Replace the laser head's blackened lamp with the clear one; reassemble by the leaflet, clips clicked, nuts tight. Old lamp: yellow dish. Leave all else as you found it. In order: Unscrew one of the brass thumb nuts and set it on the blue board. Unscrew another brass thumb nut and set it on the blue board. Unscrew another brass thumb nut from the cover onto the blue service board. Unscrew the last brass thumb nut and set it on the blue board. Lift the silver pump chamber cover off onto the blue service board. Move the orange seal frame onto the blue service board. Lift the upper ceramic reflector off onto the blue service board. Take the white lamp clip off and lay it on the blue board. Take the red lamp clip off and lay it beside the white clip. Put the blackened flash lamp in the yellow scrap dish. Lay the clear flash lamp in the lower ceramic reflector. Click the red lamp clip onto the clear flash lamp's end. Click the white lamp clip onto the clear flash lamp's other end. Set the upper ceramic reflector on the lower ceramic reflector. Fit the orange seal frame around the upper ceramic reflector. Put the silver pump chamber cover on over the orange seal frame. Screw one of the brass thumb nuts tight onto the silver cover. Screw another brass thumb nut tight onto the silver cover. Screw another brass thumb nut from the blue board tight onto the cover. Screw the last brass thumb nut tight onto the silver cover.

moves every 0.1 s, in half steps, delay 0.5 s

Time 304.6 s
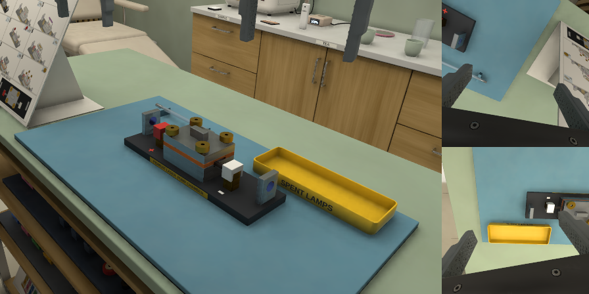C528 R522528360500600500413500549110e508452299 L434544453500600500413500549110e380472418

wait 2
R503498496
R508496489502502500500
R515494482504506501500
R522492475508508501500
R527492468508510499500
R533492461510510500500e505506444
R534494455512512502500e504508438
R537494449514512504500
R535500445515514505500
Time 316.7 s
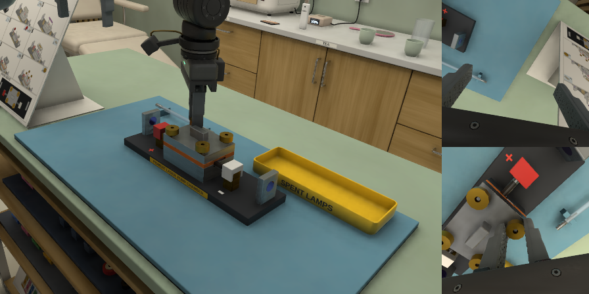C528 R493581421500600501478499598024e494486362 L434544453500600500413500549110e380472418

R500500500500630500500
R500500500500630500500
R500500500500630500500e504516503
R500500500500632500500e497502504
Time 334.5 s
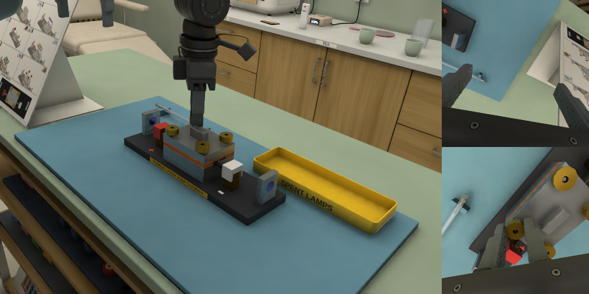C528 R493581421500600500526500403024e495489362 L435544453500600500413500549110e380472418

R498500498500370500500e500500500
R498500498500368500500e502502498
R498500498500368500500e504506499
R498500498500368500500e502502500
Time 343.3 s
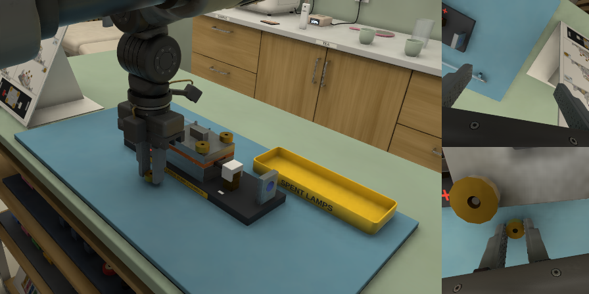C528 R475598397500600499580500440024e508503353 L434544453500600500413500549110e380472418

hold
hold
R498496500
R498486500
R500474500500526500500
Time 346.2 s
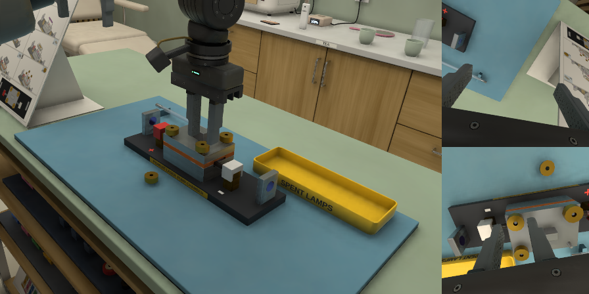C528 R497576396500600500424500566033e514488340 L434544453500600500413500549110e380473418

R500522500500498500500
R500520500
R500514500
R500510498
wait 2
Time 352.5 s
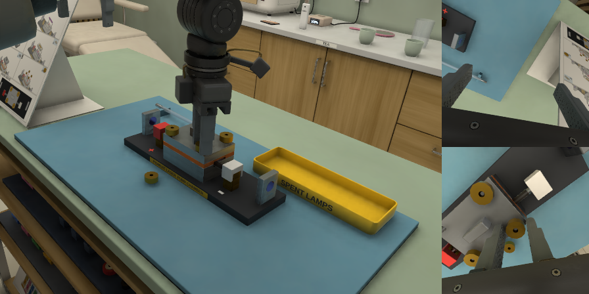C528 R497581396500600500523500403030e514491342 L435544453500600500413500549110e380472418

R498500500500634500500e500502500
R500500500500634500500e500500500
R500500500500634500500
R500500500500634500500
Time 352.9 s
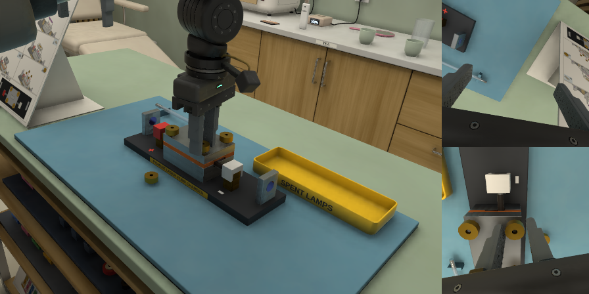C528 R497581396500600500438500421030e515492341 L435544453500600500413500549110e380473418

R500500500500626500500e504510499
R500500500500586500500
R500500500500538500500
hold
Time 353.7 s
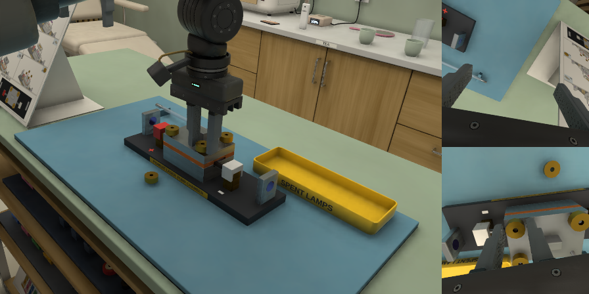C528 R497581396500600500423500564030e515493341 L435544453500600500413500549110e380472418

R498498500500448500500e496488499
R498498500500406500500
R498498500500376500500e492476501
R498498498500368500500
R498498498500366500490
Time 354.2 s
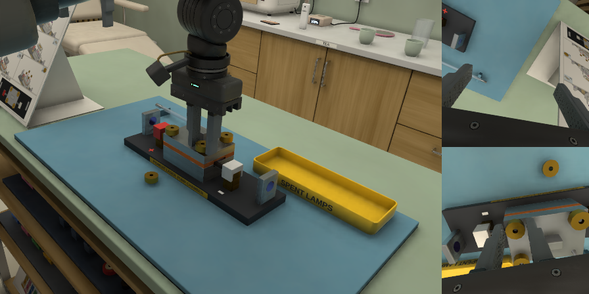C528 R497581396500600500424500565026e515493341 L435544453500600500413500549110e380472418

R500498498500366500500e489476502
R500498498500366500500
R500498498500366500500
R500498500500366500500e495494503
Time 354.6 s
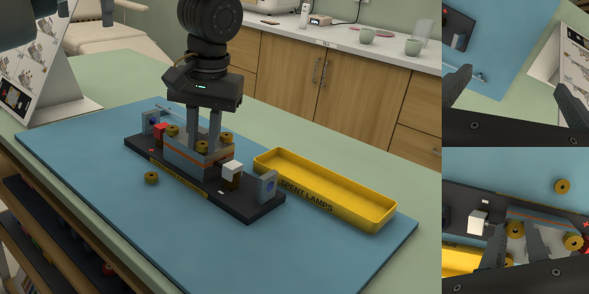C528 R497581396500600500400500507024e514490342 L435544453500600500413500549110e380472418

R500498500500366500500
R500498500500366500500e502504500
R500498500500366500500
R500498500500368500500e502506500
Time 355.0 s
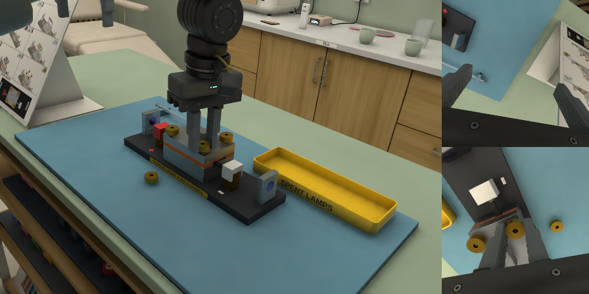C528 R497581396500600500424500435024e513486342 L434544453500600500413500549110e380472418

R500498500500366500500
R500498500500366500500e500500500
R500498500500364500500e500500500
R500498500500366500500
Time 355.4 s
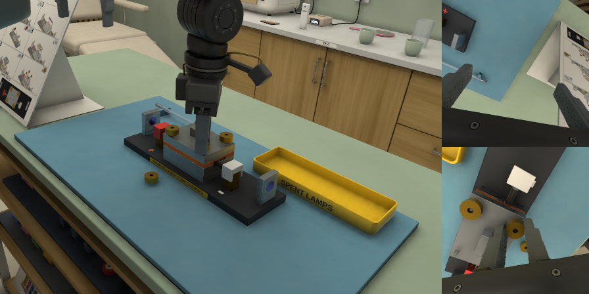C528 R497581396500600500515500401024e512486342 L434544453500600500413500549110e380472418

R500498500500366500500e502502498
R500498500500368500500
R500498500502368500500e505504495
R500498500502366500500
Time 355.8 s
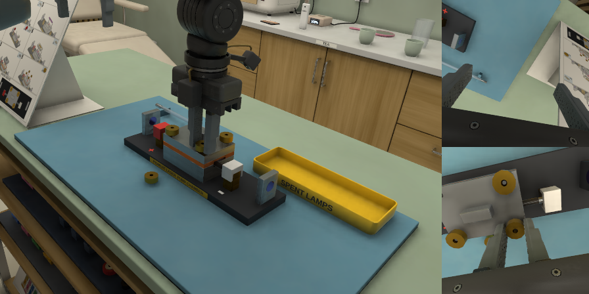C528 R497581396500600500587500450024e512486342 L435544453500600500413500549110e380472418

R500498500500366500500e500498498
R498498500500366500500e500500500
R498498500500366500500
R498498500500366500500
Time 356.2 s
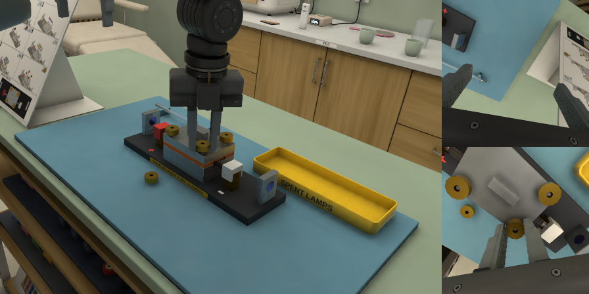C528 R497581396500600500593500536024e512486342 L435544453500600500413500549110e380472418

R498498500500374500500
R498498500500416500500
R498500500500462500500
R498500500500492500500
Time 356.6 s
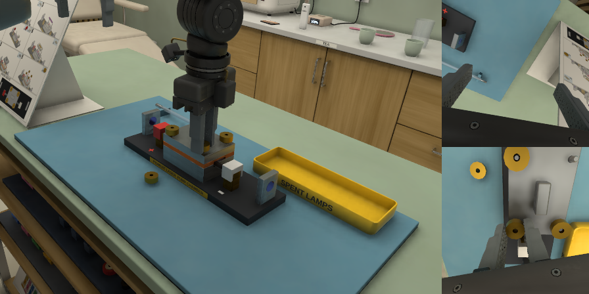C528 R497581396500600500541500591024e512486342 L435544453500600500413500549110e380472418

hold
hold
R498500500500502500510
R498500500500512500505
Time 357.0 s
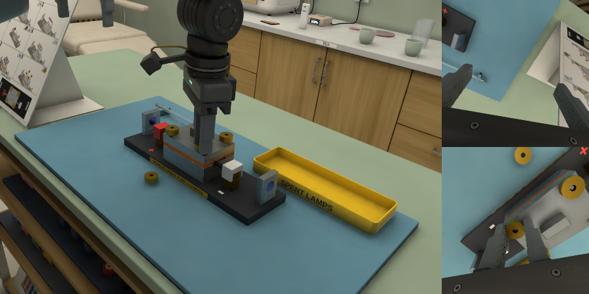C528 R497581396500600500464500593024e511483342 L435544453500600500413500549110e380473418

R498500500500552500500
R498500500500596500500
R500498500500624500500
R502498498500632500500e511518496
R502500498500632500500
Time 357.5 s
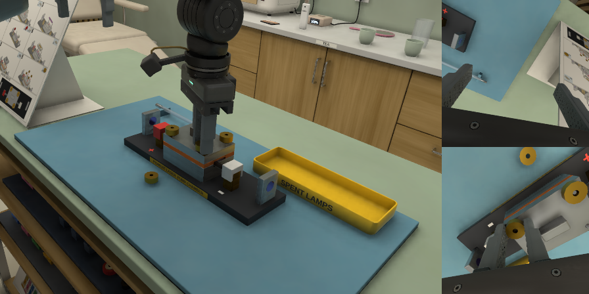C528 R497581396500600500461500592024e511483342 L435544453500600500413500549110e380473418

R500500500500634500500
R498500500500634500500
R500500500500634500500
R500500500500632500500e504512499
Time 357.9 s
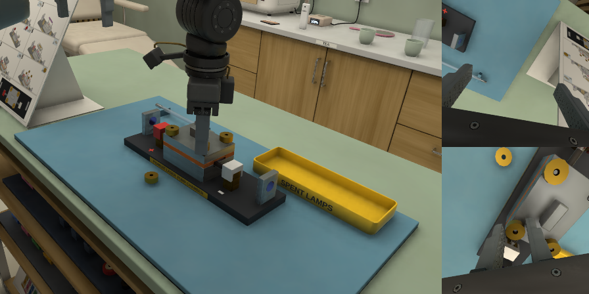C528 R497581396500600500512500599029e512486342 L434544453500600500413500549110e380473418

R500500500500634500500e498496502
R498498500500634500500
R498498500500634500500e498496502
R500500498498632500500e498498502
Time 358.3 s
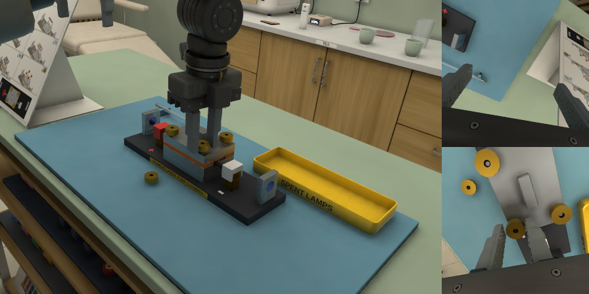C528 R497581396500600500590500543029e515491341 L434544453500600500413500549110e380472418

R500500500500632500500
R500500500500634500500e498498502
R500500500500634500500
R500498500500636500500e495492503
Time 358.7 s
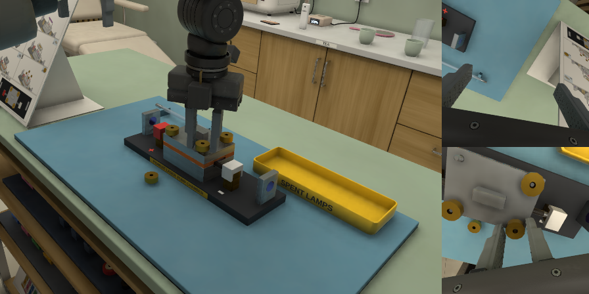C528 R497581396500600500594500467029e515491341 L435544453500600500413500549110e380472418

R500500500498634500500e498496502
R500500500500634500500
R500500500500634500500e500500500
R500500498500634500500e500498500
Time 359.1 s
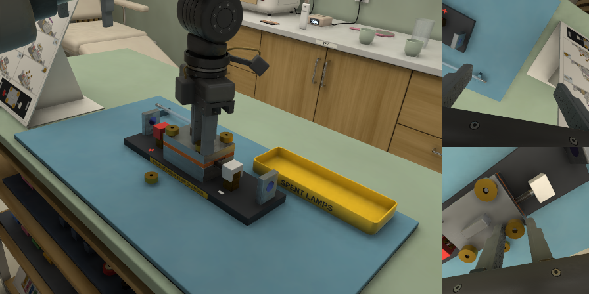C528 R497581396500600500534500406029e515492341 L434544453500600500413500549110e380473418

R498498500500632500500
R498500500500634500500e500500500
R500500500500634500500
R500500500500634500500e502504498
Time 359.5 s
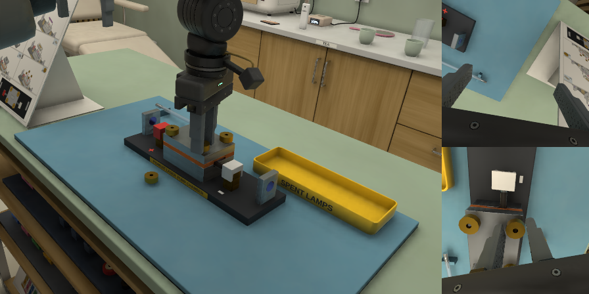C528 R497581396500600500437500422029e515492341 L434544453500600500413500549110e380473418

R500500500500626500500
R500500500500584500500
hold
hold
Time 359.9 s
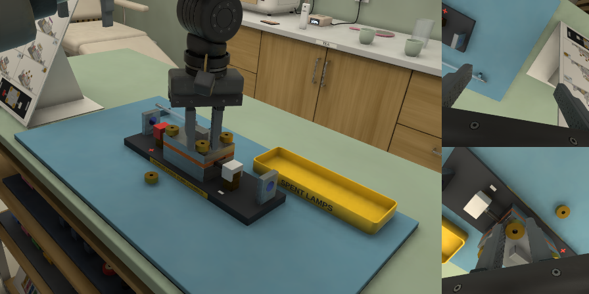C528 R497581396500600500401500489029e515492341 L434544453500600500413500549110e380472418

hold
R500500500500498500488
R500500500500488500500
R500500500500448500500
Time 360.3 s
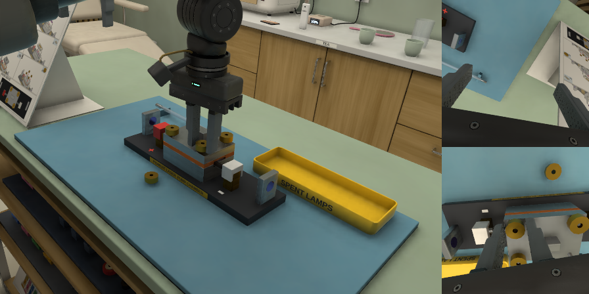C528 R497581396500600500423500564029e515494341 L435544453500600500413500549110e380472418

R498498500500406500500e494482501
R498498500500378500500
R498498500500368500500
R500498500500366500490e492478501
R500498500500366500500
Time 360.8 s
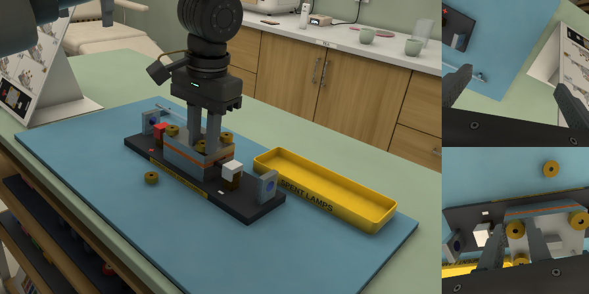C528 R497581396500600500422500563025e515494341 L434544453500600500413500549110e380472418

R500498500500366500500e487474504
R500498500500366500500
R500498500500366500500e493488503
R500498500500366500500
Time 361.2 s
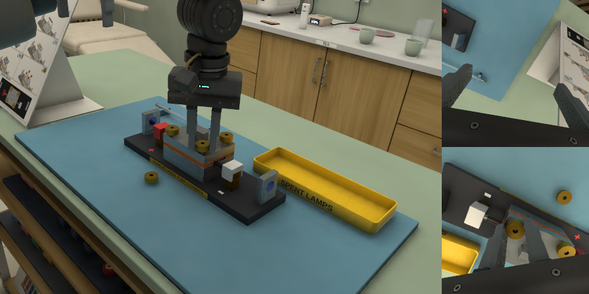C528 R497581396500600500401500485024e514490342 L435544453500600500413500549110e380473418

R500498500500368500500e498496502
R500498500500366500500e500500500
R500498500500366500500
R500498500500366500500e502504500
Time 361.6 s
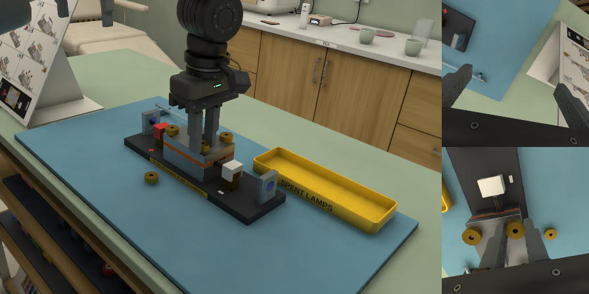C528 R497581396500600500450500413024e512486342 L434544453500600500413500549110e380473418

R500498500500366500500
R500498500500366500500e502506500
R500498500500366500500
R500498500500366500500e500498498
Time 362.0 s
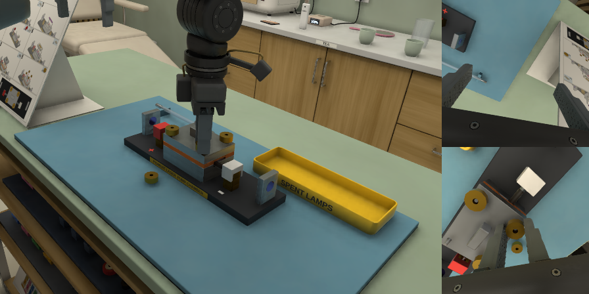C528 R497581396500600500526500403024e512485342 L434544453500600500413500549110e380472418

R500498500500368500500e500500500
R500498500500366500500
R500498500500366500500e502502498
R500498500500364500500
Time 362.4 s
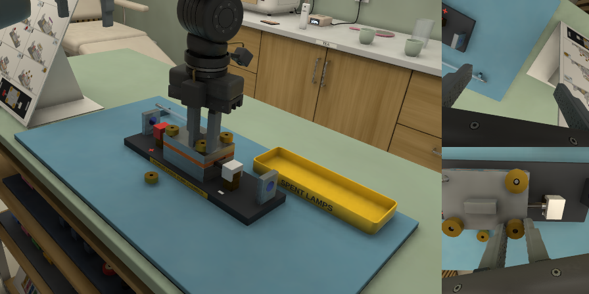C528 R497581396500600500592500460024e512485342 L435544453500600500413500549110e380472418

R500498500500366500500e503500496
R500498500500366500500
R498498500500368500500e498494500
R498498500500374500500
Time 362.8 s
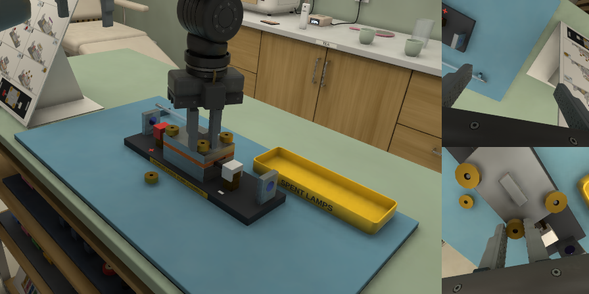C528 R497581396500600500589500546024e512485342 L434544453500600500413500549110e380473418

R498498500500416500500
R498498500500462500500
hold
hold
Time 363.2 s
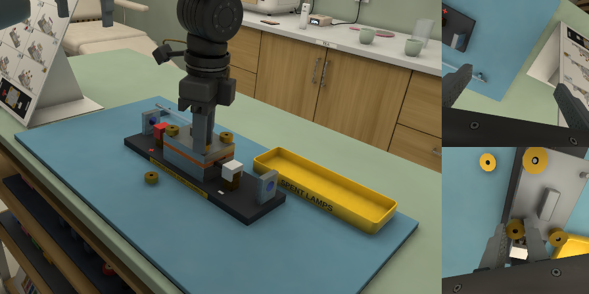C528 R497581396500600500508500600024e512485342 L434544453500600500413500549110e380472418

R500498500500502500510
R500498500500512500505
R500498500500552500500
R500500500500594500500
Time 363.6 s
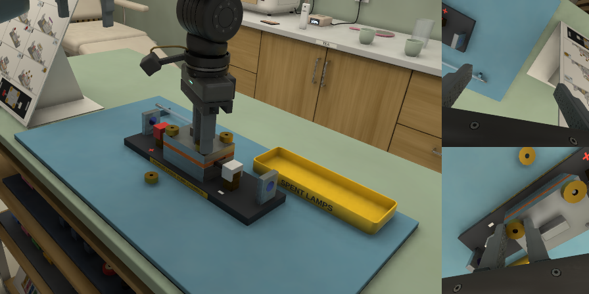C528 R497581396500600500461500592024e511484342 L435544453500600500413500549110e380472418

R500502498500624500500
R500502498500630500500
R500500500500632500500e509518495
R498498500500634500500
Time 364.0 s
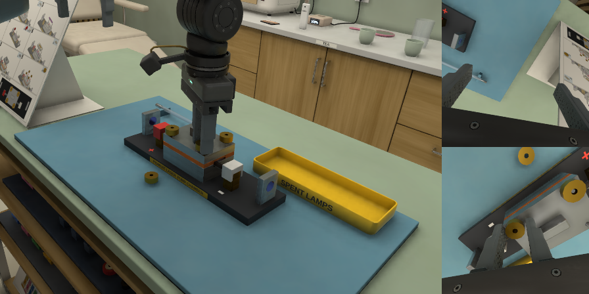C528 R497581396500600500472500596029e511484342 L434544453500600500413500549110e380472418

R498498500500634500500
R500500500500634500500
R500502500500634500500e500502502
R500500500500634500500
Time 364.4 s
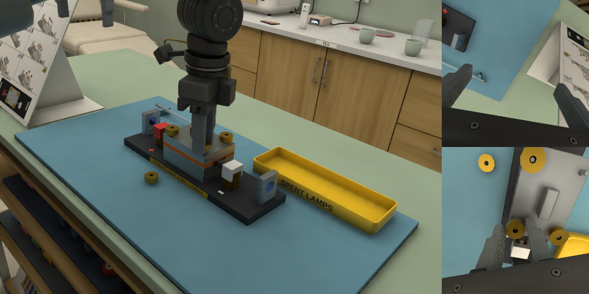C528 R497581396500600500543500590029e513488342 L435544453500600500413500549110e380472418

R498498500500634498500e498492500
R500500500500634498500e498496502
R500500500500634500500
R500500500500634500500e498496502
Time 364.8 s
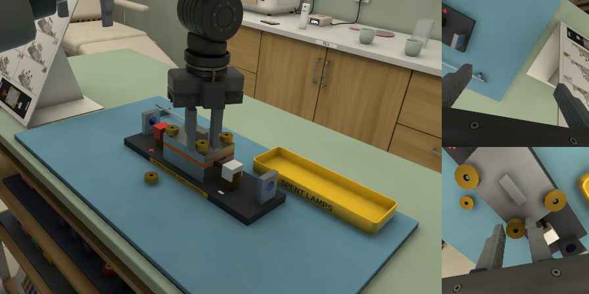C528 R497581396500600500597500523029e515492341 L434544453500600500413500549110e380473418

R500500498500634500500
R498498500500632500500e498498502
R498500498500634500500e500498498
R500498502500634500500
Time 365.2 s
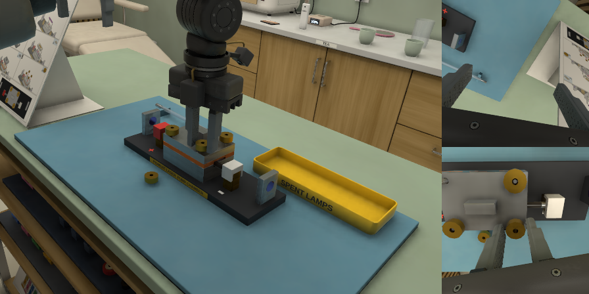C528 R497581396500600500578500438029e514491341 L434544453500600500413500549110e380472418

R500498500500634500500e498496502
R500500500500634500500e500498500
R500500500500634500500
R500500500500634500500e500500500
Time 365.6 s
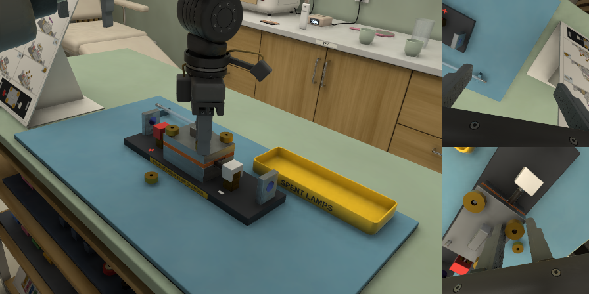C528 R497581396500600500489500401029e514491341 L434544453500600500413500549110e380473418

R500500500500634502500e500498498
R498498500500632500500
R498500498500634500500e505508497
R500500500500626500500e500500500
